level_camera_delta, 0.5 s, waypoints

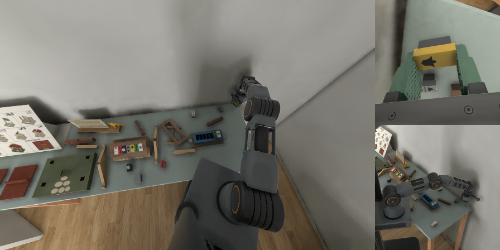R 348 705 578, 0 100 -1, 58 -1 -81, 43. Base. Head 24 61. Camera 775, 0 87 49, 100 0 0

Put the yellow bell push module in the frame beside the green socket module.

R432463419500509500491 B500500500
